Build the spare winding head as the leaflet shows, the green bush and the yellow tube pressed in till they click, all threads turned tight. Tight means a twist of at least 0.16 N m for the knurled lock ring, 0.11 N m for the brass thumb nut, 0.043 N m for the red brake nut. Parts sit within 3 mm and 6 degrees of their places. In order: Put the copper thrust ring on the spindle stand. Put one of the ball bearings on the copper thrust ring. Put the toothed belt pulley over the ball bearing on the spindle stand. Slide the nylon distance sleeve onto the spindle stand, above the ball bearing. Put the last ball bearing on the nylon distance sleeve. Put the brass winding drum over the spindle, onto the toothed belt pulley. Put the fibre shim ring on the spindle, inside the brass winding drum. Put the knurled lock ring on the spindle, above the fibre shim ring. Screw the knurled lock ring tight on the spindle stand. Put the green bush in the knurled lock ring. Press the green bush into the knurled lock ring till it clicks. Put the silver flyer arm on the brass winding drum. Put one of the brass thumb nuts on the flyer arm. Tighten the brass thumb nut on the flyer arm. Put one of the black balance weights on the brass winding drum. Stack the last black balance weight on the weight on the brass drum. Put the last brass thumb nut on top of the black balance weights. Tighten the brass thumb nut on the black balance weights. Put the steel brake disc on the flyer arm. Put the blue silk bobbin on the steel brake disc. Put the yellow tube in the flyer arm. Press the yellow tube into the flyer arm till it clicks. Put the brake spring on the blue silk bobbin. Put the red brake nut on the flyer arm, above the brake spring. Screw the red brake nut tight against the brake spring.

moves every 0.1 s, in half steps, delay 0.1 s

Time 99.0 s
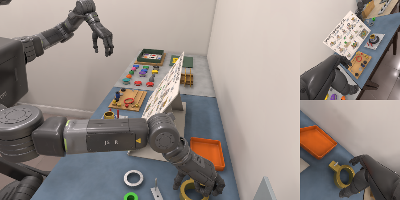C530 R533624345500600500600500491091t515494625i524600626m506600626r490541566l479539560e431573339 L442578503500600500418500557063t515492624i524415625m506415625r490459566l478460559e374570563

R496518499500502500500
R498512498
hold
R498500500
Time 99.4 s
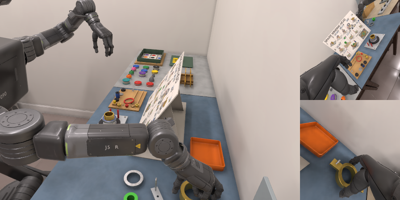C530 R533628345500600500600500491091t515494625i524600626m506600626r490541566l479539560e431575339 L442578503500600500418500557063t515492624i524415625m506415625r490459566l478460559e374570563

hold
Rt500505500i500496500m500496500
hold
Rm500496500
Rt500504500i500497500m500496500
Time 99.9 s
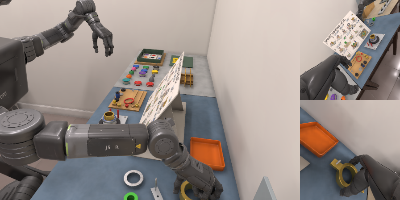C530 R533628345500600500600500491084t515498625i524596626m506597626r490541566l479539560e431576339 L442578503500600500418500557063t515492624i524415625m506415625r490459566l478460559e374570563

Rt500504500i500497500m500496500
Rt500504500i500497500m500495500
Rt500504500i500497500m500495500
Rt500499500i500497500m500501500
Rt500510500m500495499r500500499
Rt501534497i499486501m500484498r500500497l500500498
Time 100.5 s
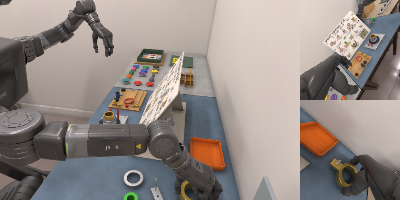C530 R533628345500600500600500491076t515501624i524592626m506593626r490541566l479539560e431576339 L443578503500600500418500557063t515492624i524415625m506415625r490459566l478460559e374570563

Rt504554488i498475499m499473495
Rt505558484i498471498m499471494r500500497l501500497
Rt505558482i498469497m500469493r500500497
Rr500500497l501501497
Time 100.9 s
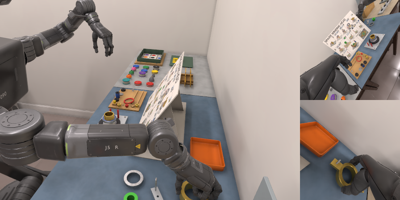C530 R533628345500600500600500491071t515505625i524591626m506591625r490540563l479539557e431576339 L442578503500600500418500557063t515492624i524415625m506415625r490459566l478460559e374570563

Rm500469493r500500497
Rr500500497l500500498
Rl500500498
Rr500501497l500500498
hold
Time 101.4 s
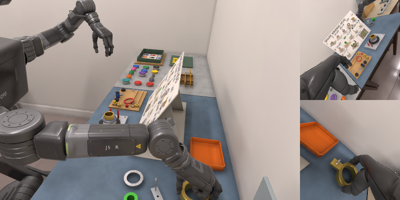C530 R533628345500600500600500491071t515506625i525591626m506591625r490540559l479539554e431576339 L443578503500600500418500557063t515492624i524415625m506415625r490459566l478460559e374570563

R498496498
R498492498r499501499l500501499
R498488498
R496478499
R492468499r500501499l500501499
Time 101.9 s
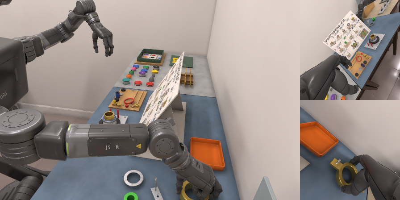C530 R533628345499600500600501491071t515505625i525591626m506591625r490542557l479540552e431575339 L443579503500600500418500557063t515492624i524415625m506415625r490459566l478460559e374570563

R486458501e490474479
R477450498
R469446498
R463446499
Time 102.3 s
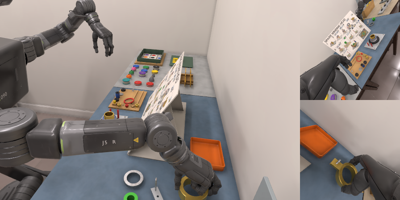C530 R531622345500600500600500491071t515505625i525591626m506591625r490543556l478541551e429571334 L443578503500600500418500557063t515492624i524415625m506415625r490459566l478460559e374570563

R454448502
R448444504
R439442511500496500500
R430442517500494500500
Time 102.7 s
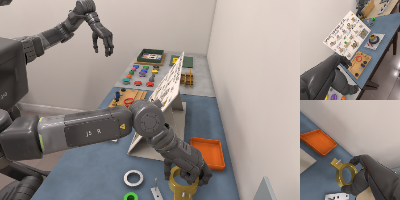C530 R522612345500600500600500491071t515506625i525591626m506591625r490543556l478541551e422566324 L443578503500600500418500557063t515492624i524415625m506415625r490459566l478460559e374570563

R422446527500490500500e457474453
R417450534500488500500e457478457
R415456544500486502500e461482465
R414462553500488502500e466484472
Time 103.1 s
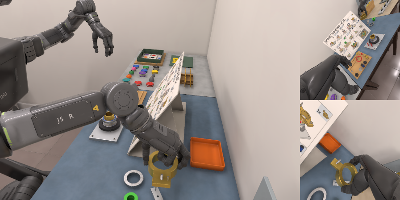C530 R507602350501600500600499497071t515506625i525591626m506591625r490543556l478541551e413561314 L442578503500600500418500557063t515492624i524415625m506415625r490459566l478460559e374570563

R418470562500492502500t506557481i497469496e476486482
R423480569e489484494
R433488578500502502500
R438494583500506500500
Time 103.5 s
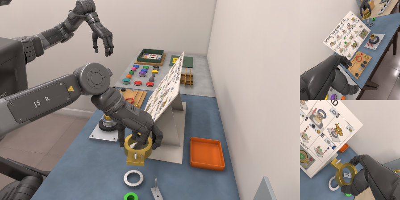C530 R491598362500600500600500502071t516505625i524591626m506591625r490543556l478541551e407558309 L442578503500600500418500557063t515492624i524415625m506415625r490459566l478460559e374570563

R445500588500508500500
R450500591500510500500e536482540
R454500594500512502500e542478549
R456500592500514502500e546476561
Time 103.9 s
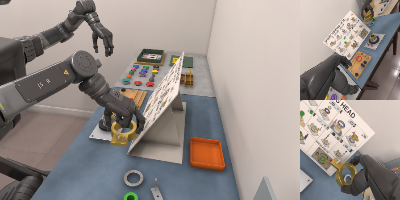C530 R480598380500600500600500497071t516505625i524591626m506591625r490543556l478541551e412556314 L443579503500600500418500557063t515492624i524415625m506415625r490459566l478460559e374570563

R460500589500512500500e544480563
R459506587500508500500e542486563
R462506580e535486559
R464506572e531490555
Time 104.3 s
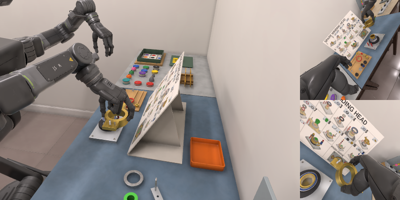C530 R472600399500600500599500489071t516505625i524591626m506591625r490543556l478541551e421552326 L443578503500600500418500557063t515492624i524415625m506415625r490459566l478460559e374570563

R467508561500498502500e525494548
R470510556500496502500e523498547
R474508548e519500539
R477508543500498500500e517500536
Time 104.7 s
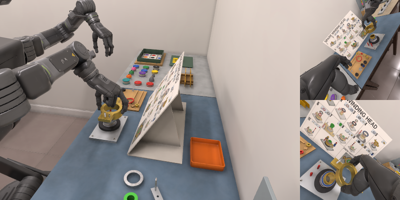C530 R465603413499600500599501489071t517505625i524591626m506591625r490543556l478541551e427551337 L443578503500600500418500557063t515492624i524415625m506415625r490459566l478460559e374569563

R480508534500498500500t503558482i497469497e514504534
R485504527502498498500e509500529
R487510517e507504517
R492508510e505502515
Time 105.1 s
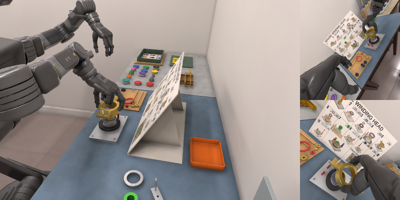C530 R462606421499600500600501491071t516506625i524591626m506591625r490543556l478541551e430551344 L443578503500600500418500557063t515492624i524415625m506415625r490459566l478460559e374570563

R496502503
hold
hold
hold
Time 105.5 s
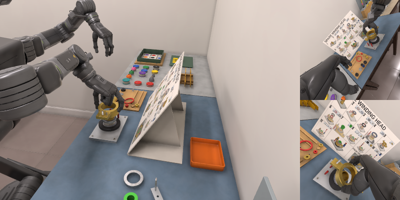C530 R461608423499600500600501491071t515506625i524591626m506591625r490543556l478541551e430552345 L443579503500600500418500557063t515492624i524415625m506415625r490459566l478460559e374570563

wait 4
R498494498
hold
hold
hold
R497494496500498500500
R499496496500496500500
R499498496500496500500
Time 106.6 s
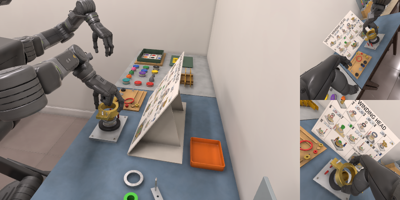C530 R461608423499600500600501491071t515506625i524591626m506591625r490543556l478541551e430552345 L443579503500600500418500557063t515492624i524415625m506415625r490459566l478460559e374570563

R499500496
R497502496
R498502498
R498504498
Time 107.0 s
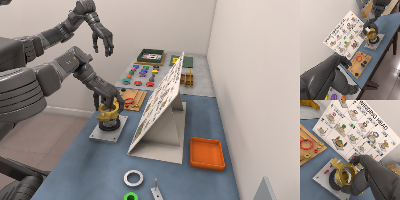C530 R461610422499600500600501493071t515506625i524591626m506591625r490543556l478541551e430553344 L443579503500600500418500557063t515492624i524415625m506415625r490459566l478460559e374570563

R498504498
R498506498
R498504498
R498504498
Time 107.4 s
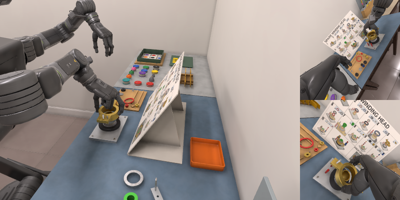C530 R461612422499600500600501493071t515506625i524591626m506591625r490543556l478541551e431554345 L443579503500600500418500557063t515492624i524415625m506415625r490459566l478460559e374570563

R498504498
R498506498
R498504498
R498504498
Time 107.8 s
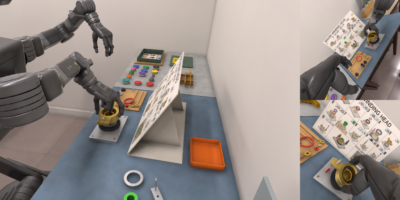C530 R461614422499600500600501493071t515506625i524591626m506591625r490543556l478541551e431556345 L443579503500600500418500557063t515492624i524415625m506415625r490459566l478460559e374570563

R498504498
R498506498
R498504498
R498504498
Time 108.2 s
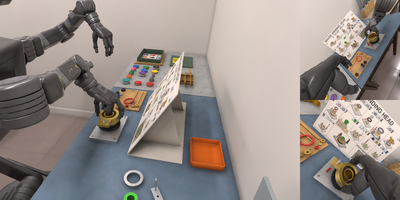C530 R461617422499600500600501493071t515506625i524591626m506591625r490543556l478541551e432557345 L443579503500600500418500557063t515492624i524415625m506415625r490459566l478460559e374570563

R497504496
R497504496
R497504496
R498504498
